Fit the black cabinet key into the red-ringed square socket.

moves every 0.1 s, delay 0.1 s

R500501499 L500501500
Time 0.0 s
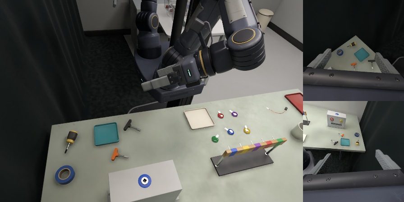C548 R451573452498548412407467483110e506549558 L504582343417554515537533587110e561541411

L497506501499502498500
L495514503498506496500
L492524505496510493500
L490530507495513491500
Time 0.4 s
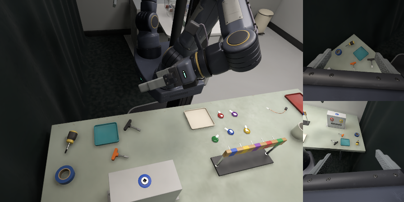C548 R451573452498548412407467484110e506549558 L503585344420558518543533584110e560541410

L489533508494515490500
L489533509494516490500
L491532509494516491500
L492530509494516491500
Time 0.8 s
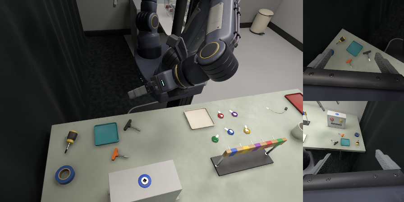C548 R451573452498548412407467484110e506549558 L498600348436571529567533566110e556541404

L494529509494517491500
L495527510494517492500
L496527509494517493500
L497525509495518493500
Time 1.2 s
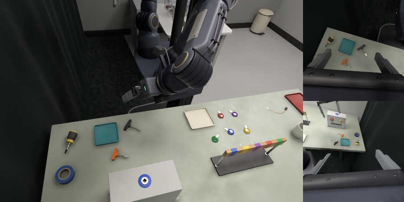C548 R451573451498548412407467483110e506549558 L496610352451580536583529548110e554541400

L498525509495518493500
L499523508495518494500
L499522508495518494500
L500522507496518494500
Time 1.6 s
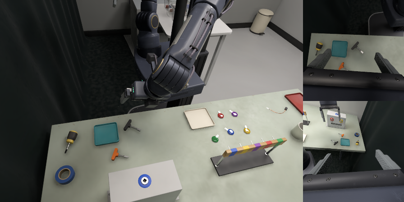C548 R451573451498548412407467484110e506549558 L495620356469586540595524521110e549541396

L500521507496518495500
L500519506496518496500
L501519506496519496500
L502518506496519495500
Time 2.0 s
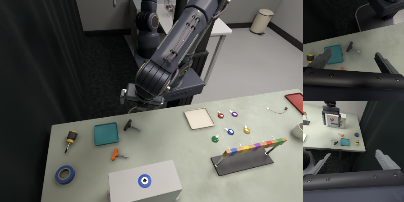C548 R451573451498548412407467484110e506549558 L495628359486590541598517494110e545542392

L501517505496519496500
L501516504497518496500
L502516504498519496500
L502515504498519496474
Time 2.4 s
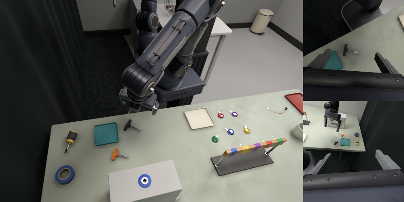C548 R451573451498548412407467484110e506549558 L496635361503593537594511467110e541543389

L501515503497519497500
L501514502497519497500
L501514502498520497500
L501513501499520496500
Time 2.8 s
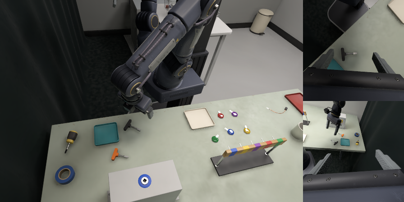C548 R451573451498548412407467484110e506549558 L497640362517593531581505441090e537544387

L500512501499519497500
L500512501499519497500
L500512500499519497500
L499512500499520497500
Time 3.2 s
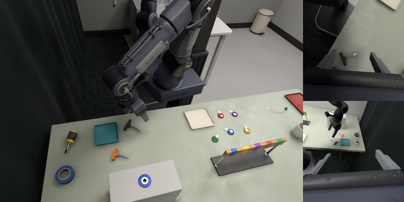C548 R451573451498548412407467484110e506549558 L496646363531593522558500419084e530545384

L498511500499520498500
L498510500499520498500
L498510500500519497500
L497510499500519497500
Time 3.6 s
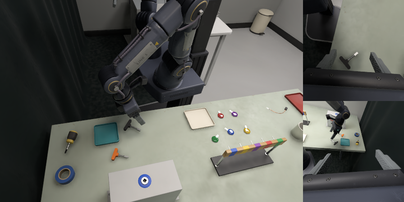C548 R450573451498548412407467484110e506549558 L496649363538592512536497407084e527546383

L497510499500519497500
L496509500500519497500
L495509500501520497500
L495509499501520498500
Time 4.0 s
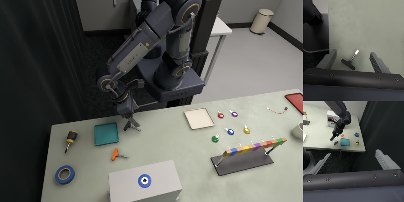C548 R450573451498548412407467484110e506549558 L494653363544590501509497400084e522547382

L495509499501519498500
L494508500501519497500
L494508500501518497500
L494508500501517498500
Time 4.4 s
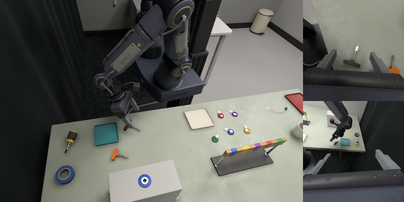C548 R450573451498548412407467484110e506549558 L491656363546588489480498402084e517549382

L495506500500514498500
L496505500500511498500
L497504500500506499500
L499503499501503500500
